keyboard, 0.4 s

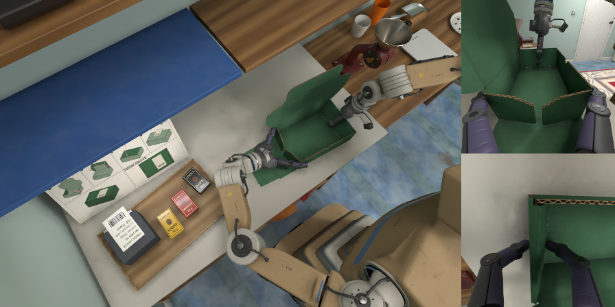R 387 997 530, -18 98 6, -87 -13 -48, 23, tips 0 -21 145, 0 19 145. L 212 973 431, 84 24 48, 50 0 -87, 126, tips 0 86 140, 0 -89 139. Base. Camera 1874, 0 93 38, 100 0 0

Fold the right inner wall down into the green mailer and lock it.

R> x14 index 0 1 1 L> thumb 0 -1 1 index 0 -4 -2
